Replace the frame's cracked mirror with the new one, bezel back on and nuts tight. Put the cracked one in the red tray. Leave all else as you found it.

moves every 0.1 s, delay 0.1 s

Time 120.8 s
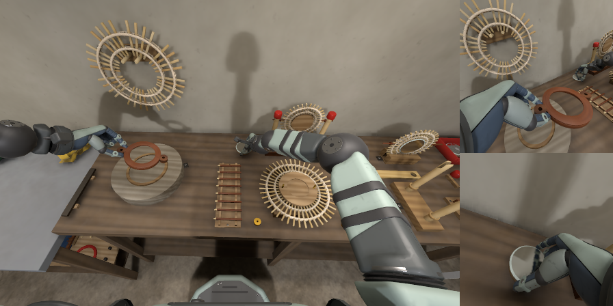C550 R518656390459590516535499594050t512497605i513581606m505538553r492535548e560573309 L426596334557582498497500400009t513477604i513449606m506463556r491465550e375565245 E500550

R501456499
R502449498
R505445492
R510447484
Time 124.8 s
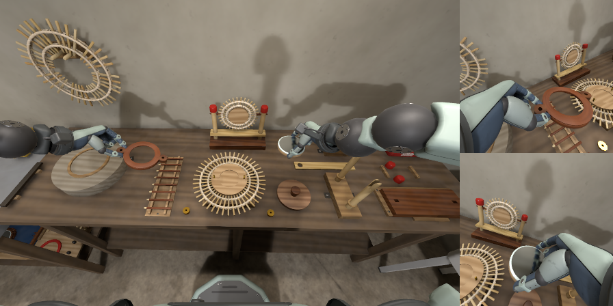C550 R546597339459590516534499594050t512497605i513581606m505538553r492536547e605531266 L424596334557582498497500400009t513477604i513449606m506463556r491465550e373566246 E500550

hold
hold
hold
hold
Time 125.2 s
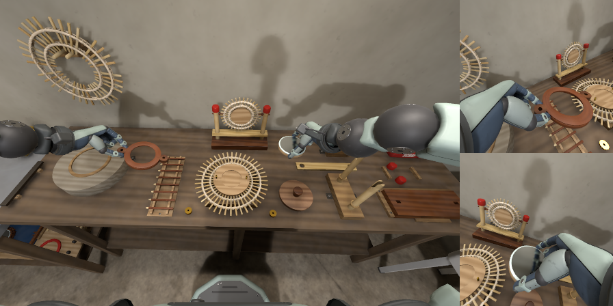C550 R547597338459590516535499594050t512497605i513581606m505538553r492536547e607532265 L425597334557582498497500400009t513477604i513449606m506463556r491465550e375565246 E500550

hold
R493504499
R486510500
R475517501
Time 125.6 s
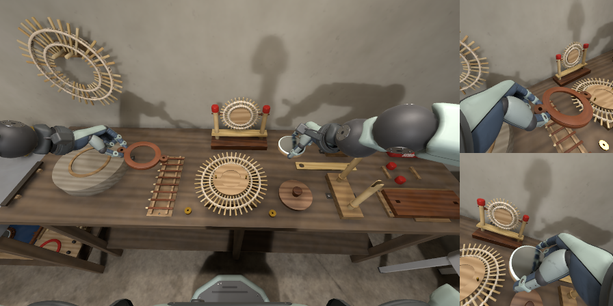C550 R546597338459590516535499594050t512497605i513581606m505538553r492536547e606531266 L425597334557582498497500400009t513477604i513449606m506463556r491465550e375565246 E500550

R466523502501500500500
R460528502
R456530501
R456530501501500499500
